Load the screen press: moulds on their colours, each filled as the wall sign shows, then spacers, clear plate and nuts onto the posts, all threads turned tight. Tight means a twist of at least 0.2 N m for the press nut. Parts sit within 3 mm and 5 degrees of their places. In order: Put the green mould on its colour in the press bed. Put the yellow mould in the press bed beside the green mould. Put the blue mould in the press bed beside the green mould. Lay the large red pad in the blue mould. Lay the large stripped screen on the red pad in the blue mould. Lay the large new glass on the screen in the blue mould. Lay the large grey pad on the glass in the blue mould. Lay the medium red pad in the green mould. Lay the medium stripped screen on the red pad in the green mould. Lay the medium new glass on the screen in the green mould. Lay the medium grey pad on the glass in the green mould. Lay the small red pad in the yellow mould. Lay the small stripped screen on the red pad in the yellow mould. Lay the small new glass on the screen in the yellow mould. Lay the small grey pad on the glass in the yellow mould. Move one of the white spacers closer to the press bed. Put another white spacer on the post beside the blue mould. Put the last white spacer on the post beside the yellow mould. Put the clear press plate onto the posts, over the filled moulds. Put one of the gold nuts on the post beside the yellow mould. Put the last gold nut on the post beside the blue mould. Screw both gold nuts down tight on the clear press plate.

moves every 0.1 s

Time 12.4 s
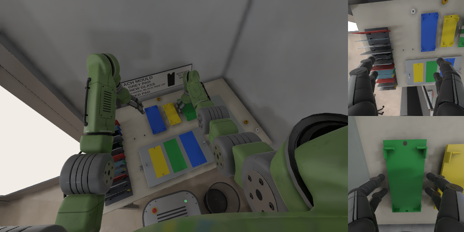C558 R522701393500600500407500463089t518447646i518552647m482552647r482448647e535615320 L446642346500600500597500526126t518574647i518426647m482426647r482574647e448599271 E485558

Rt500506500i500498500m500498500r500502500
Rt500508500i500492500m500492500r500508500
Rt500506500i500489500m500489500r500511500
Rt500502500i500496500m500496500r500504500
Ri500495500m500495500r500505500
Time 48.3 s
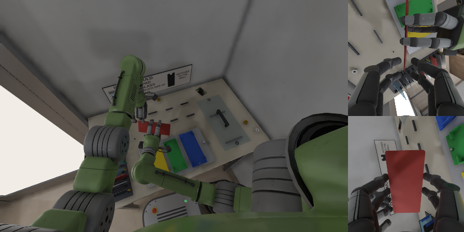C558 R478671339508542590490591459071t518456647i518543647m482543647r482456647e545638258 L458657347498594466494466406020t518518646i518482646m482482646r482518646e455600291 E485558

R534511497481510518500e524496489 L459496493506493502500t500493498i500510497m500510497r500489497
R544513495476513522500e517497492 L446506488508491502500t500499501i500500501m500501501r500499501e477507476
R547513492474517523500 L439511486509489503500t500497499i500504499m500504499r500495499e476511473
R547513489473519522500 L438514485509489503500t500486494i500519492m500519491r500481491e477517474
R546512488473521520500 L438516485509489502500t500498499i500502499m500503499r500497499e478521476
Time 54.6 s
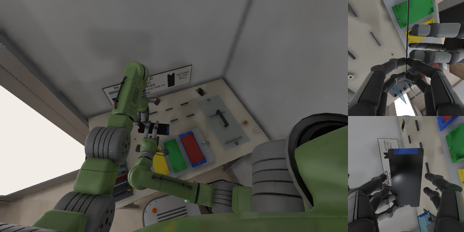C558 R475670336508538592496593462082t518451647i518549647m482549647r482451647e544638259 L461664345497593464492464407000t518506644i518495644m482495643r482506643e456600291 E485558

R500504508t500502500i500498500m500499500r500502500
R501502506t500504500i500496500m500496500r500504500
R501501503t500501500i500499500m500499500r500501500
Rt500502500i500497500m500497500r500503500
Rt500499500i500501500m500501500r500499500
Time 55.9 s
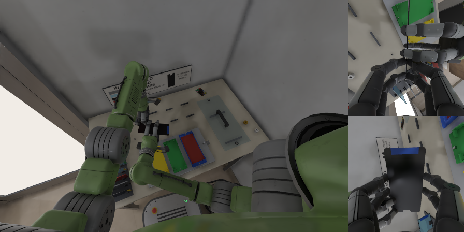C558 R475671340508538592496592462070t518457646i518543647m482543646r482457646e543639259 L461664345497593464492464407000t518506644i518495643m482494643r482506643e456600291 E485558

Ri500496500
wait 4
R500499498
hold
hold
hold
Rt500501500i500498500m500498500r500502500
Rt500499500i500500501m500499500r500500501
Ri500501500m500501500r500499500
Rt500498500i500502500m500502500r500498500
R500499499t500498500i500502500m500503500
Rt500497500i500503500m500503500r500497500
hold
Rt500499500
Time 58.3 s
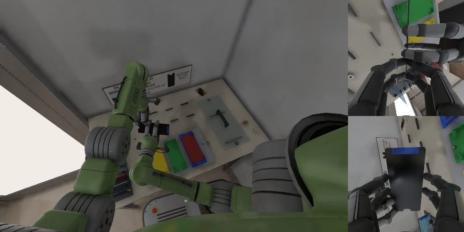C558 R475671339508538592496592462071t518457646i518544647m482544646r482457647e544639259 L461664345497593464492464407000t518506644i518495644m482494643r482506643e456600291 E485558

Rt500501500i500499500m500499500r500501500
Rt500504500i500494500m500494500r500505500
hold
hold
hold
Lt500487493i500519489m500519489r500482490
Lt500499500i500501500m500501500r500499500
Lt500501500i500499500m500499500r500501500
Lt500501500i500499500m500499500r500501500
Lt500501499i500499499m500499499r500501499
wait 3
L500497500t500506501i500494501m500494501r500505501
L500493502t500508502i500492502m500492502r500508502
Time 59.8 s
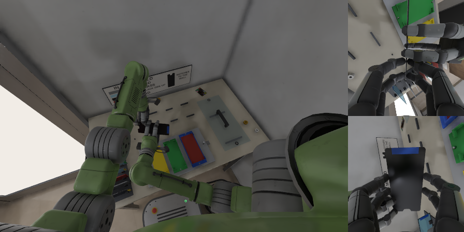C558 R475671339508538592496592462070t518457647i518544647m482544647r482457647e544639259 L461663345497593464492464407004t518511644i518490644m482490644r482510643e456600291 E485558

R504500499498501502500 L498487504t500507502i500492502m500492502r500508502
R510502499494503506500 L494482505501499500500t500504502i500494502m500494502r500505502
R522506499488506511500 L483484504503497500500t500502501i500498501m500498501r500503502
R534509498482510518500 L467493500505494501500t500493498i500511497m500511497r500490498
R543512496477514522500 L454502496506492502500t500498500i500501500m500501500r500500501
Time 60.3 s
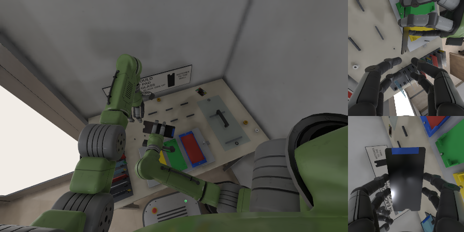C558 R484674339508554583478583448070t518457647i518544647m482544647r482457647e550638256 L454657347498595468496468405015t518516646i518485646m482485645r482516646e452597290 E485558

R546512493474517522500 L447508494508491503500t500496499i500505499m500504499r500495499
R547513490473520521500e508497489 L444511493508491503500t500487494i500518492m500518492r500481491e478518482
R546513488473522519500 L443513493508490502500t500497499i500504499m500504499r500495498e478517484
R545513487473524517500 L443514494508490501500t500505503i500493503m500493503r500506503e478517486
R544513486472525514500 L444515494508490501500m500491504
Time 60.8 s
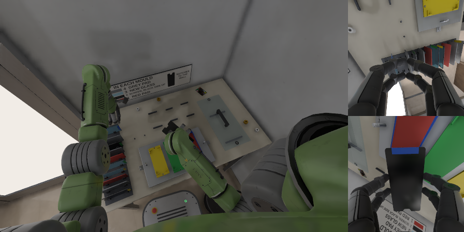C558 R509681333504589545432535436070t518457647i518544647m482544647r482457647e555635247 L424662346499598482514482403003t518511645i518492644m482491644r482509644e440605282 E485558

R540515486472525511500 L445516494508491502500t500504502
R536518486473525508500 L446518494508490502500
R528520488478522505500 L449522494508490501500
R519522491484515502500 L455527494508491500500r500501500
R510520495491508500500 L466526495507492501500
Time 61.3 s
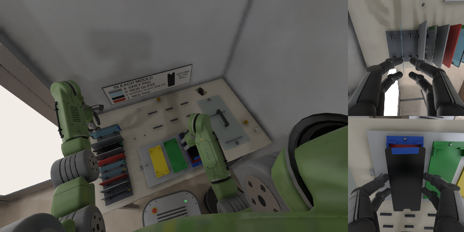C558 R525691326499600503408501461070t518457647i518544647m482544647r482457647e548635250 L397673343501600495532495405013t518515647i518486646m482485646r482514647e429615276 E485558

R504515497 L479520497505494501500
R502509498499501499500 L491512498
R501503499 L498505498
R501500500500500500500
hold
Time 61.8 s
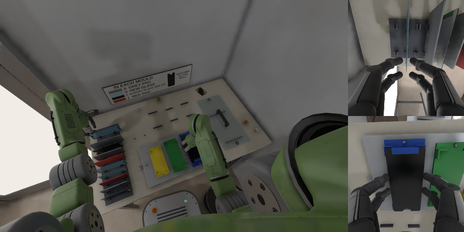C558 R526695325500600500407500464070t518457647i518544647m482544647r482457647e547636251 L391680342500600500537500407013t518515647i518486646m482485646r482515647e427618274 E485558

hold
Re501490499
Re500491500
L500499499
hold
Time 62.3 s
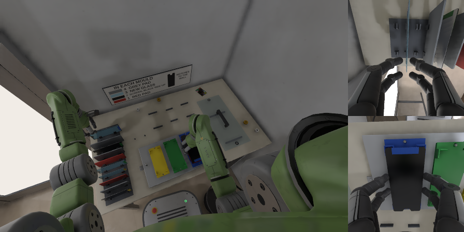C558 R526696325500600500407500464070t518457647i518544647m482544647r482457647e547634251 L391681343500600500537500407013t518515647i518486646m482485646r482515647e428619274 E485558

hold
hold
R500500499 L501501499
R500501499 L501504498
R501502499 L502508498
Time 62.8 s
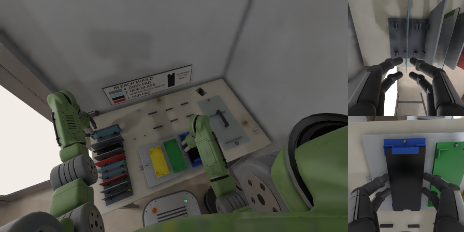C558 R526697325500600500407500464070t518457647i518544647m482544647r482457647e547634251 L391682342500600500537500407013t518515647i518486646m482485646r482515647e428619274 E485558

R501503499 L502511498501500500500t500497500i500502500m500503500r500497500
R501504499 L501512498t500496498i500505498m500505498r500494498
R501504500 L500512498t500487495i500518493m500518493r500482493
L500508499t500498499i500503499m500503499r500497499
R500501499 L500505499t500493498i500509496m500510496r500490496
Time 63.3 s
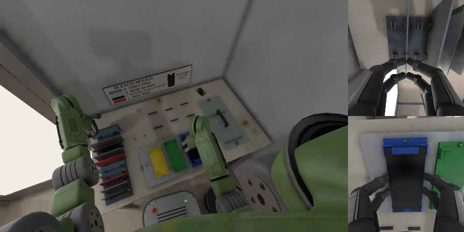C558 R526699326500600500407500464070t518457647i518544647m482544647r482457647e547635251 L391687342500600501537500407000t518508645i518493644m482493644r482508644e428621274 E485558

Lt500505503i500494503m500494503r500506503
Lt500506503i500493504m500493504r500507503
Rt500503500i500497500m500496500r500503500 Lt500499500i500500501m500501500r500498500
Rt500501500i500499500m500499500r500501500 Lt500483492i500522489m500523488r500477488
Rt500499500i500501500m500501500r500499500 Lt500472484i500537475m500538475r500462475
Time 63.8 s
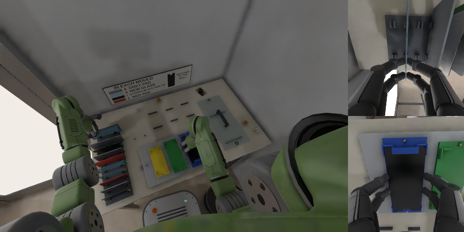C558 R526699325500600500407500464071t518457647i518544647m482544647r482456647e547635251 L391688342500600500537500407000t518506645i518494645m482494644r482506644e428621274 E485558

Rt500499500i500501500m500501500r500499500 Lt500500501i500501500m500501500r500499500
Rt500498500i500502500m500502500r500498500 Lt500490495i500517492m500517492r500483492
Rt500497500i500503500m500503500r500497500 Lt500478487i500531480m500531480r500469480
Rt500495500i500504500m500504500r500496500 Lt500473482i500537472m500537472r500462472
Li500536473r500463472
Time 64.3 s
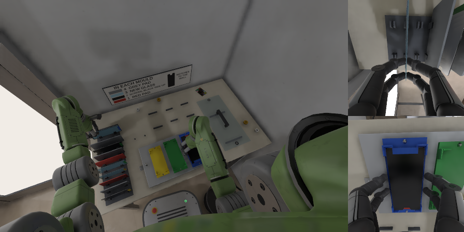C558 R526699325500600500407500464080t518452647i518548647m482548647r482453647e547635251 L391688342500600500537500407000t518506645i518495644m482495644r482505644e428621274 E485558

Rt500498500
Lm500536473
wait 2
R501496499 L501496499
R500492500502499500500 L501491499
R495484502506494500500 L501481499
R489477503512489498500r500499500 L501471499500501500500
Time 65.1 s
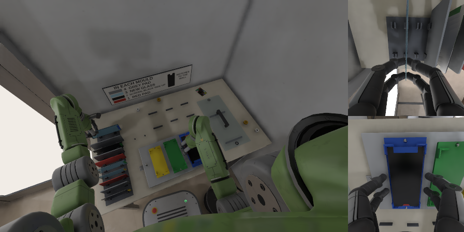C558 R525695326500600503408501461082t518451647i518549647m482549647r482452647e548634249 L391684342500600501537501407000t518505645i518495644m482495644r482505644e428620273 E485558

R481474505519483495500 L505461500499502500500
R473475507524478493500 L512456501497503500500
R466475509526475491500 L528461503495506500500
R462477509527475488500 L544472504493508500500
R459479508527476485500 L556483506491510500500
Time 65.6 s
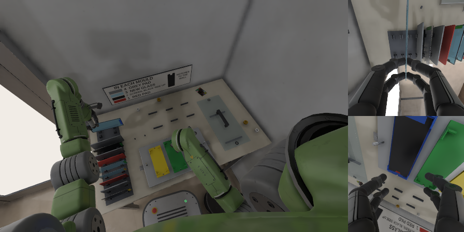C558 R510682332505589545432536436082t518451647i518549647m482549647r482451647e557633245 L402666343499600495529495404000t518505645i518495644m482495644r482505644e432613276 E485558

R456481507527478484500 L562491507490511499500
R454483505527480482500 L564496507490512499500
R452484502526481479500 L563498506490512498500
R452484499525483478500 L563500504490511498500
R455486497524486479500 L563500502491511497500
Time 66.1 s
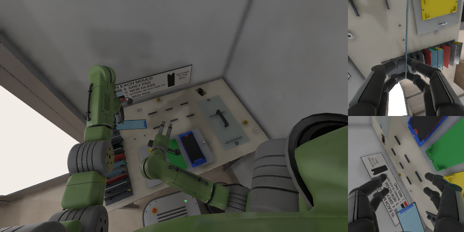C558 R486672335508555583477582448082t518451647i518549647m482549647r482451647e553636256 L435663346497597477508477403000t518505645i518495644m482495644r482505644e444607284 E485558

R465489497519491483500 L562500500491510497500
R478493497512495489500e486503504 L557500498492509497500e523482517
R490496498505497495500 L544499497494507497500
L528498497496505498500
R501500499500500500500 L513499497
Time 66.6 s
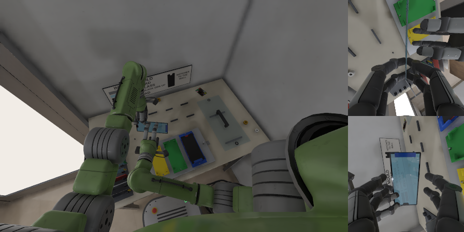C558 R475669334508536593497593464082t518451647i518549647m482549647r482451647e544638258 L460664345497594465493465407000t518505645i518495644m482495644r482505644e455600291 E485558

hold
hold
hold
hold
hold
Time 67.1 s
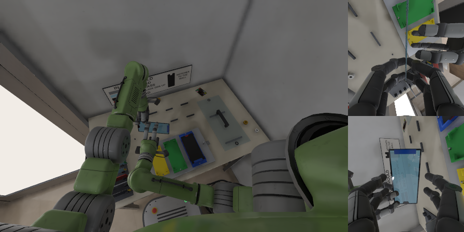C558 R475669334508536593497593464082t518451647i518549647m482549647r482451647e545638259 L461664345497593465492464407000t518505645i518495644m482495644r482505644e456600291 E485558

hold
hold
hold
R500500499
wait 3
R501500501501500500500
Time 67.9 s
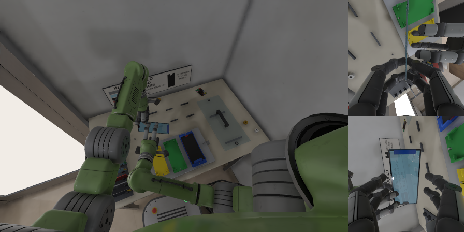C558 R475669334508536593497593464082t518451647i518549647m482549647r482451647e545638259 L461664345497593465492464407000t518505645i518495644m482495644r482505644e455600291 E485558

R501500503
R500501505502500501500
R500503508502500501500
R501504510
R501503509t500502500i500498500m500499500r500501500
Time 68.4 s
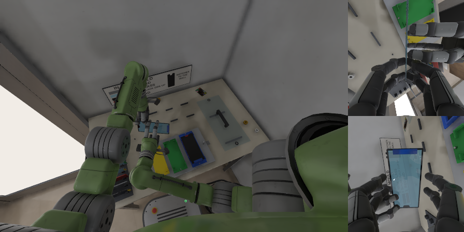C558 R475670338508534594496594466082t518451647i518549647m482549647r482451647e544639259 L461664345497593465492464407000t518505645i518495644m482495644r482505644e455600291 E485558

R501502506t500504500i500496500m500495500r500504500
R500501503t500501500i500499500m500499500r500501500
R500500501t500502500i500496500m500495500r500504500
Rt500499500i500501500m500501500r500499500
hold
Rt500501500i500498500m500497500r500502500
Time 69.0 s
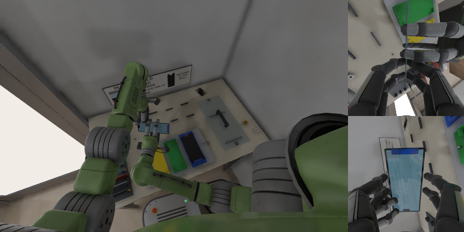C558 R475671340508534594496594466077t518453647i518547647m482546647r482453647e543639259 L461664345497593465492464407000t518505645i518495644m482495644r482505644e455600291 E485558

Rt500505500i500496500m500495500r500504500
hold
Rt500505500i500496500m500499500r500505500
Rt500502500m500496500r500503500
Rt500503500i500495500m500493500r500505500
hold
Rm500494500
Ri500496499
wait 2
Lt500486492i500520489m500520488r500479488
Lt500499500i500501500m500501500r500499500
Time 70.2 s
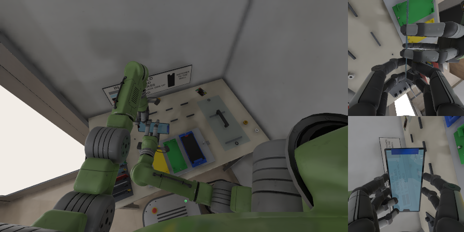C558 R475671340508534594496594466070t518456647i518543646m482543647r482456647e543639259 L461664345497593465492464407000t518506645i518494645m482494644r482506644e455600291 E485558

Lt500501500i500499500m500499500r500501500
Lt500501500i500499500m500499500r500501500
Lt500501499i500499499r500501499
Lm500500499
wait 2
L500497500t500505501i500495501m500494501r500505501
L500492502t500506501i500493501m500493501r500506501
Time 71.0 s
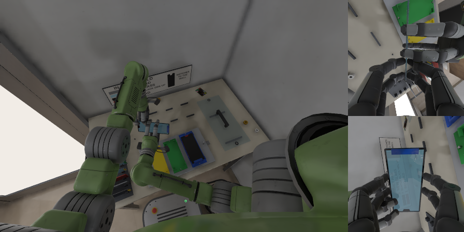C558 R475671340508534594496594466070t518456647i518543646m482543647r482456647e543639259 L461663345497593464492464407003t518510645i518491645m482491645r482509645e455600291 E485558

R504500499499501502500 L497486503t500506501i500493501m500494501r500506501
R511503499495502506500 L491482502502498500500i500496501m500496501r500504501
R523507499488506512500 L478486497504495501500t500500501i500499501m500499501r500501501
R535510498480510519500 L461496489506493502500
R543512496475513522500 L448506481508491503500
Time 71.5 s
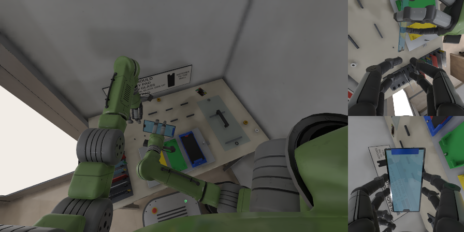C558 R485674340508551586477585452070t518456647i518543646m482543647r482456647e550638256 L452658345498595470498470405014t518515647i518485646m482485646r482515646e451599286 E485558

R546513492473516523500 L442511478509489503500
R546513489473519522500e510497488 L440514477509489502500e479522467
R546513488472521520500 L440516478508489502500
R545513487471523517500 L441518479508489502500
R543513485471525514500 L441521479509488502500
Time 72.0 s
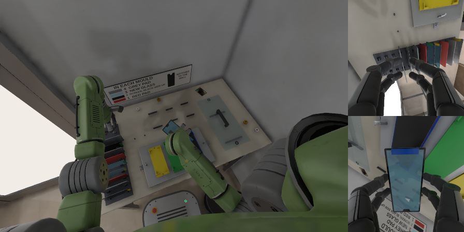C558 R509682335504588547432537437070t518456647i518543646m482543647r482456647e555635246 L421665335499599485519486403013t518514647i518485646m482485646r482515646e440610270 E485558

R539515484472525511500 L445525479509488501500t500501500
R536517484472525508500 L451529481509489501500
R528519486476521505500 L462528485507491501500e492517484
R518522490483515503500 L477523490505494501500
R510520495490509501500 L490515495503497500500
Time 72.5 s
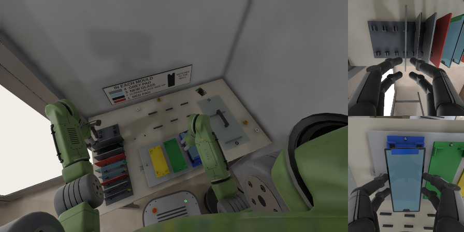C558 R525692326500600504408501461070t518456647i518543646m482543647r482456647e548635250 L398679327500600499536499407014t518515647i518485646m482485646r482515646e435621260 E485558

R505515498 L497506498
R502509499
L501499499500500501500
hold
hold
